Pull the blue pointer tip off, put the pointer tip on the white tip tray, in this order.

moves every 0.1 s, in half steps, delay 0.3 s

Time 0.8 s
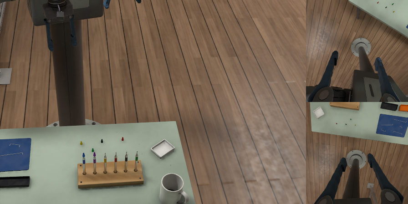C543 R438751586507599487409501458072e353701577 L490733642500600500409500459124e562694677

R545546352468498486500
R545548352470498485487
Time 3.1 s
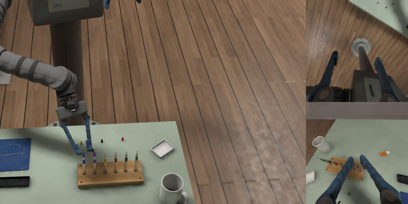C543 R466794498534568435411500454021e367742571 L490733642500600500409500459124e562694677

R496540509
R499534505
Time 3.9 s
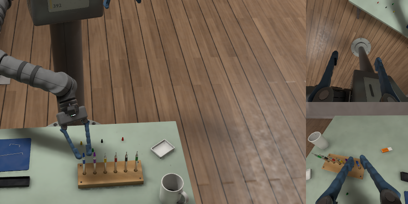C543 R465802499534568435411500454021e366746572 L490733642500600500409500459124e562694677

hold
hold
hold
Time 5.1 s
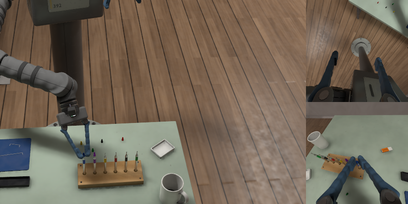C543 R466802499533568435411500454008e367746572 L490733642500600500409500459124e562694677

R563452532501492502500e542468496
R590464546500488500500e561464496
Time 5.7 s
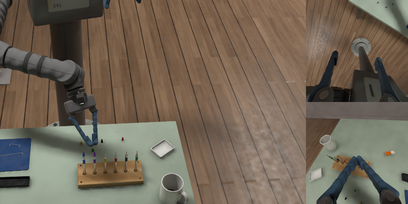C543 R475791504536568436413500451000e371739571 L490733642500600500409500459124e562694677

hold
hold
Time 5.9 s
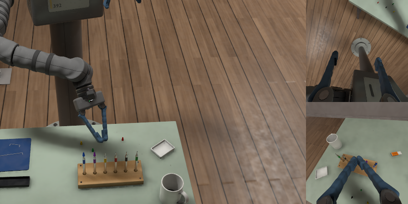C543 R482790508538568437414500449000e377737571 L491733642500600500409500459124e562694677

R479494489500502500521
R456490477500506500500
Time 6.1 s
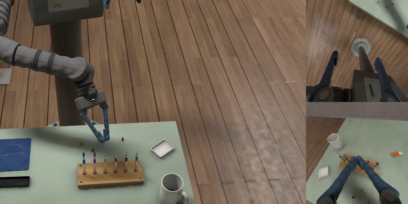C543 R483790508538568437414500448000e378737571 L490733642500600500409500459124e562694677

R425490461500510500500
R410498454500510500500
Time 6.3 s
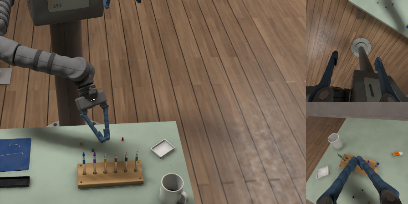C543 R483790509538568437415500448000e378737571 L490733642500600500409500459124e562694677

R413510456500510500500
R433520466
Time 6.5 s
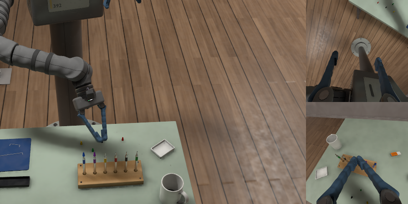C543 R480789507537568437414500449007e377736571 L490733642500600500409500459124e562694677

R460520480
R480514491500502500500
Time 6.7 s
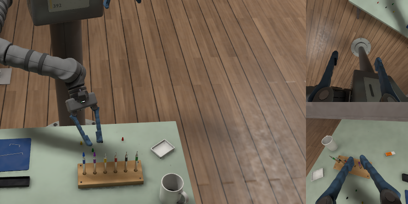C543 R471789502535568435412500453021e369736571 L490733642500600500409500459124e562694677

hold
hold
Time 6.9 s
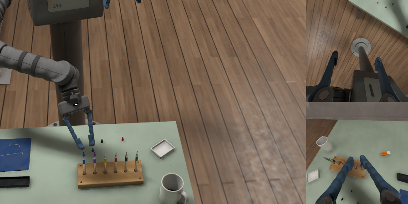C543 R467791500534568435411500454021e367737571 L490733642500600500409500459124e562694677

hold
hold
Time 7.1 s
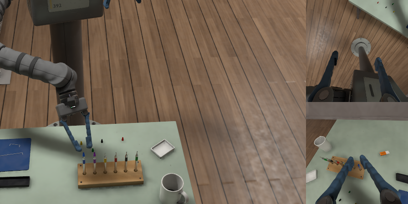C543 R466792499534568435411500454021e366737571 L490733642500600500409500459124e562694677

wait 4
R500516500
R502534499
R500550500
R502550499
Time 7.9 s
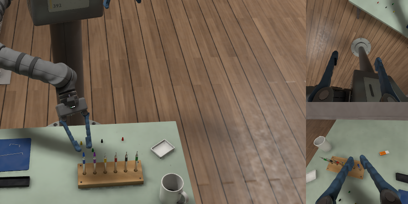C543 R466792499533568435411500454021e366737571 L490733642500600500409500459124e562694677

R500542500
R500530500
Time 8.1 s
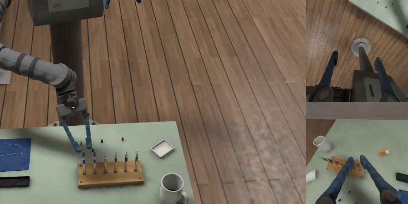C543 R466794499533568435411500454021e366738571 L490733642500600500409500459124e562694677

R500520500
hold
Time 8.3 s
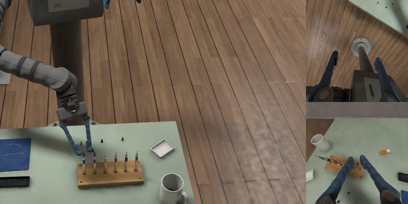C543 R466798499533568435411500454021e367740571 L490733642500600500409500459124e562694677

R500504500
hold
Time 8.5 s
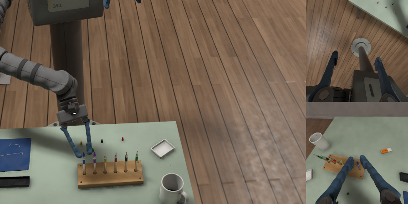C543 R466801499533568435411500454021e367742571 L490733642500600500409500459124e562694677

R500500500500500500479
hold
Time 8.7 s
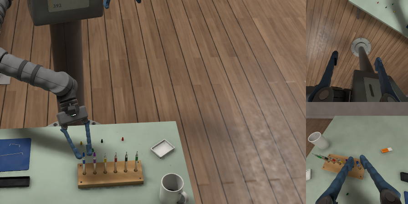C543 R466802499533568435411500454021e367743571 L490733642500600500409500459124e562694677

hold
hold
hold
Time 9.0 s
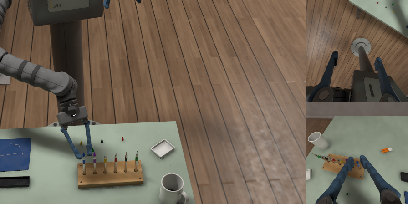C543 R466802499533568435411500454021e367743571 L490733642500600500409500459124e562694677

hold
hold
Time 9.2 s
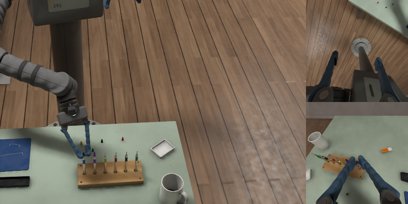C543 R466802499533568435411500454008e367743571 L490733642500600500409500459124e562694677

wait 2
R500494500
R501490502
R501484502
R501476502
R501468502
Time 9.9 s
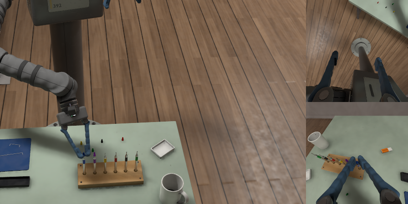C543 R466802499533568435411500454008e367743571 L490733642500600500409500459124e562694677

R501466502502500499500
R511454507
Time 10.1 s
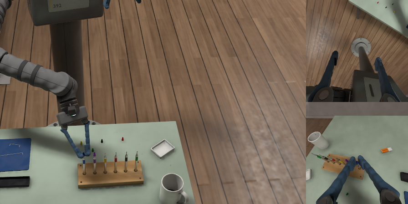C543 R466802499533568435411500454008e367742571 L490733642500600500409500459124e562694677

R531446517502498499500
R563450532501494502500e540478497
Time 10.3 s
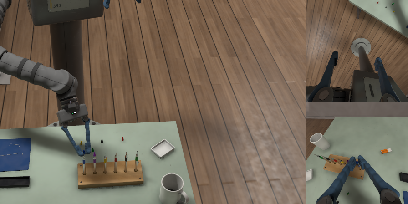C543 R466798499534568435411500454008e367740571 L491733642500600500409500459124e562694677

R592462545501490502500
R615480557501486502500
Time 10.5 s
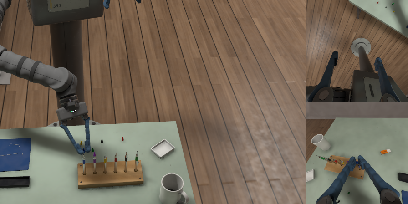C543 R466796500534568435411500454008e367739571 L490733642500600500409500459124e562694677

R628494566500484500500
R633508567499482498500
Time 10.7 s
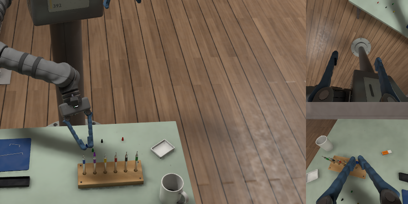C543 R470792501534568436412500453008e369737571 L490733642500600500409500459124e562694677

R635518571499482498500
R634528569499482498500e603506520
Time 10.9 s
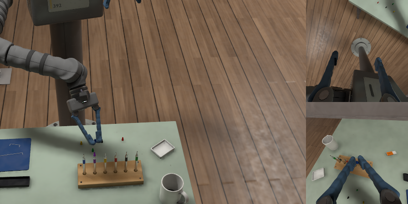C543 R478789506536569437413500450008e375736571 L490733642500600500409500459124e562694677

R634536569500482500500e607508527
R632540568500482500500
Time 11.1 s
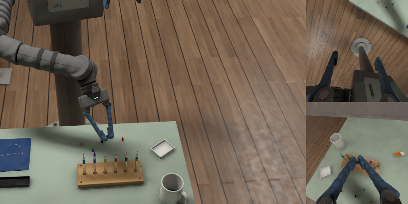C543 R488789511539569439416500446008e382736571 L490733642500600500409500459124e562694677

R629548568500482500500
R625558565499482498500
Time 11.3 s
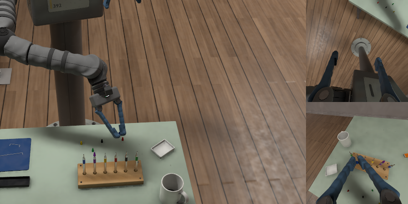C543 R499791516542569441418500443008e390737573 L490733642500600500409500459124e562694677

R621568563499480498500
R614582558499480498500
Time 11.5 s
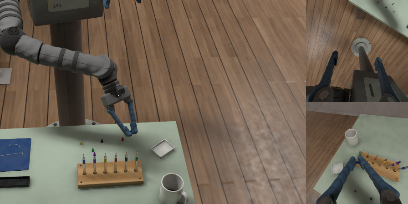C543 R509794522545569443421500439008e399738575 L490733642500600500409500459124e562694677

R602592553499482498500
R578596542499486498500
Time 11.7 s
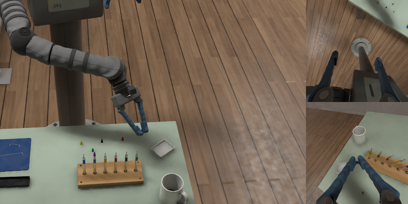C543 R522800528548569446425500434008e411742581 L490733642500600500409500459124e562694677

R555592530
R530576515
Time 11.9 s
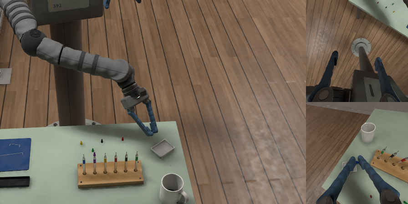C543 R528804532550569448428500431008e415744583 L490733642500600500409500459124e562694677

R514560508498498501500
R504536502
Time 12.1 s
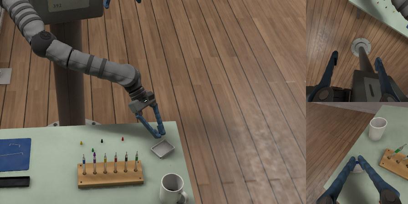C543 R536812536553569450431501428008e422749589 L490733642500600500409500459124e562694677

hold
R500506500500500500500
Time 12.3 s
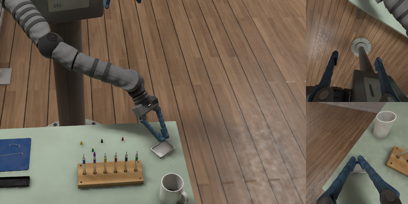C543 R539818538554568451432501427008e426754593 L490733642500600500409500459124e562694677

R500502500
hold
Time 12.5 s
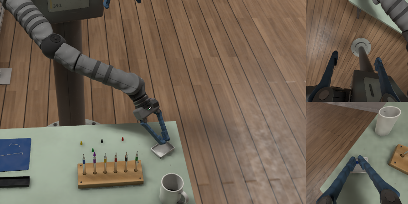C543 R540822538554568451432500426008e428756595 L490733642500600500409500459124e562694677

hold
R500516500
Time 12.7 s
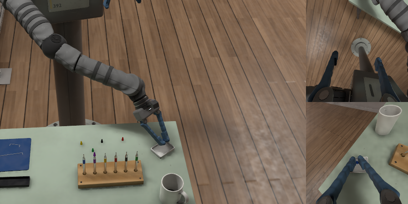C543 R540823538554568451432500426008e428756596 L490733642500600500409500459124e562694677

R498530501
R498540501
R498538501
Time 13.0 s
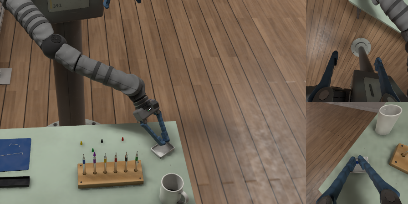C543 R540823538554568451432500426008e428756596 L490733642500600500409500459124e562694677

R500530500
R500522500
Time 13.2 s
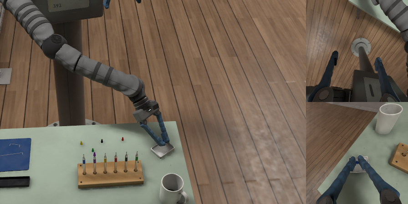C543 R540825538554568451433500426008e429757596 L490733642500600500409500459124e562694677

hold
hold
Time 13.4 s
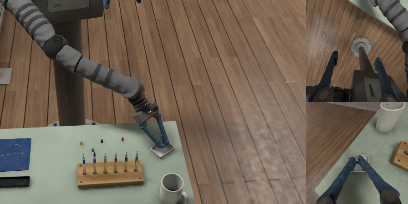C543 R540828538554568451433500426008e430759598 L490733642500600500409500459124e562694677

hold
hold
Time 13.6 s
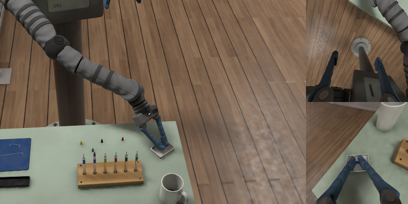C543 R540830538554568451432500426008e430760599 L490733642500600500409500459124e562694677

R500502500500500500510
hold
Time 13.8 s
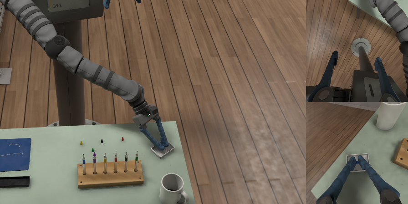C543 R540831538554568451432500426008e431761600 L490733642500600500409500459124e562694677

hold
hold
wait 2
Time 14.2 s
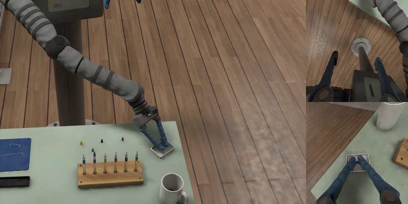C543 R540831538554568451432500426008e431761600 L490733642500600500409500459124e562694677

R500498500
R500492500
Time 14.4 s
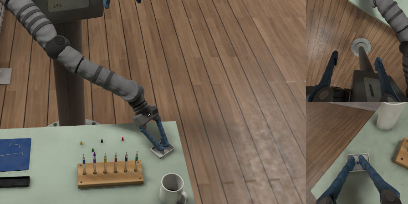C543 R540831538554568451433500426018e431761600 L490733642500600500409500459124e562694677

R500480500
R500460500
R500440500500500500540
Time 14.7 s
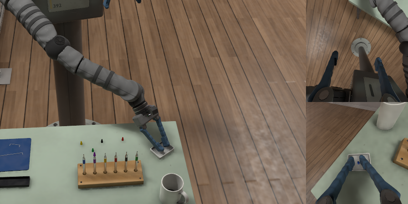C543 R540831538554568451432500426018e431761600 L490733642500600500409500459124e562694677

R499418498500500500540e476460463
R499406498500500500540
